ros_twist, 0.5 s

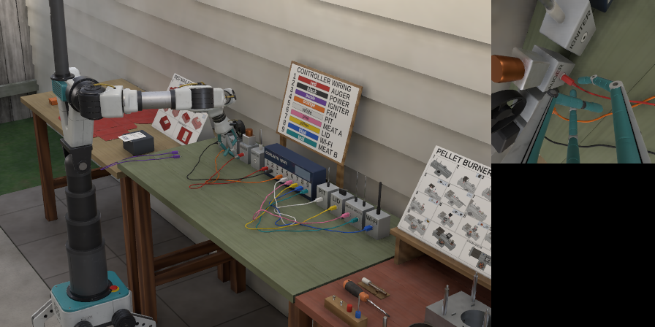R 697 -67 47, 42 2 -91, -90 -7 -42, 46, tips 0 53 154, 15 9 200, -15 9 200. Base. Camera -788 -2753 1330, 45 80 -40, 87 -50 0

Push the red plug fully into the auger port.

twist: {linear: {x: -0.001, y: 0.000, z: -0.003}, angular: {x: 0.01, y: 0.00, z: 0.00}}
gripper: {position: 0.046}
thumb: {thumb_x: 0.000, thumb_y: 0.000, thumb_z: 0.000}
index: {index_x: 0.000, index_y: 0.000, index_z: 0.000}
middle: {middle_x: 0.000, middle_y: 0.000, middle_z: 0.000}
cmd_vel: {linear: {x: 0.000, y: 0.000}, angular: {z: 0.000}}
